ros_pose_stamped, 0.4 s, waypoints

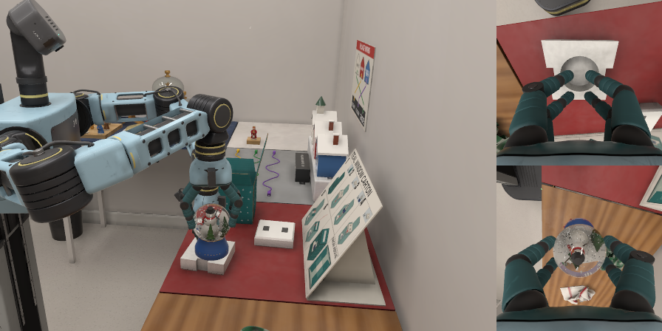R 475 -258 1062, 0 0 -100, 100 5 0, 65, tips 19 -40 131, 19 41 131, -19 41 131, -19 -40 131. L 463 -13 881, 0 0 -100, 30 95 1, 15, tips 19 16 131, 19 -16 131, -19 -16 131, -19 16 131. Base. Camera 481 -1045 1466, 8 94 -34, 100 -8 2
right_pose: {position: {x: 0.4745, y: -0.2584, z: 1.0619}, orientation: {x: 0.689, y: 0.725, z: -0.001, w: 0.002}}
right_gripper: {position: 0.0645}
right_thumb: {thumb_x: 0.0188, thumb_y: -0.0395, thumb_z: 0.1305}
right_index: {index_x: 0.0186, index_y: 0.0412, index_z: 0.1313}
right_middle: {middle_x: -0.0186, middle_y: 0.0412, middle_z: 0.1313}
right_ring: {ring_x: -0.0186, ring_y: -0.0398, ring_z: 0.1310}
left_pose: {position: {x: 0.4633, y: -0.0134, z: 0.8807}, orientation: {x: 0.151, y: 0.989, z: 0.002, w: 0.001}}
left_gripper: {position: 0.0153}
left_thumb: {thumb_x: 0.0186, thumb_y: 0.0160, thumb_z: 0.1312}
left_index: {index_x: 0.0186, index_y: -0.0155, index_z: 0.1309}
left_middle: {middle_x: -0.0186, middle_y: -0.0156, middle_z: 0.1309}
left_ring: {ring_x: -0.0186, ring_y: 0.0159, ring_z: 0.1312}
base: {forward: 0.0000, left: 0.0000, turn_left: 0.000}

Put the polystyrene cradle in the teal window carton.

right_pose: {position: {x: 0.4743, y: -0.2581, z: 1.0633}, orientation: {x: 0.689, y: 0.725, z: 0.000, w: 0.003}}
right_gripper: {position: 0.0496}
right_thumb: {thumb_x: 0.0187, thumb_y: -0.0155, thumb_z: 0.1260}
right_index: {index_x: 0.0186, index_y: 0.0056, index_z: 0.1233}
right_middle: {middle_x: -0.0186, middle_y: 0.0056, middle_z: 0.1233}
right_ring: {ring_x: -0.0186, ring_y: -0.0047, ring_z: 0.1223}
left_pose: {position: {x: 0.4644, y: -0.0136, z: 0.8521}, orientation: {x: 0.150, y: 0.989, z: 0.003, w: 0.001}}
left_gripper: {position: 0.0157}
left_thumb: {thumb_x: 0.0186, thumb_y: 0.0166, thumb_z: 0.1312}
left_index: {index_x: 0.0186, index_y: -0.0158, index_z: 0.1311}
left_middle: {middle_x: -0.0186, middle_y: -0.0158, middle_z: 0.1311}
left_ring: {ring_x: -0.0186, ring_y: 0.0157, ring_z: 0.1312}
base: {forward: 0.0000, left: 0.0001, turn_left: 0.000}
